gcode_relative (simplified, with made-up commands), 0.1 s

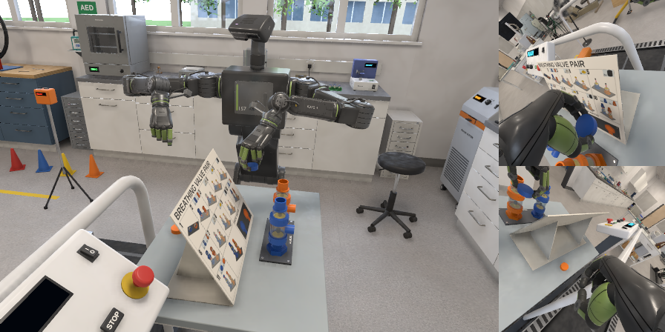R 422 -258 249, 1 -1 -100, 90 43 1, 0, tips 18 38 104, 21 55 107, 6 45 62, -10 43 56, -22 42 51. L 474 62 230, -1 1 -100, -82 57 1, 34, tips 15 -21 124, 24 -71 125, 6 -70 125, -10 -43 56, -22 -42 51. Base. Camera 1455 216 692, -89 -15 -43, -18 98 3

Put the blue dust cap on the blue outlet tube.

T1 G91 G1 X0.0 Y0.0 Z0.0 A0.0 B0.0 C0.0 S0.5
T1 M100 (thumb) 1.7 8.0 -6.8
T1 M100 (index) 2.1 -7.3 -7.0
T2 G91 G1 X17.5 Y13.5 Z4.8 A0.0 B0.0 C-0.3 S19.3
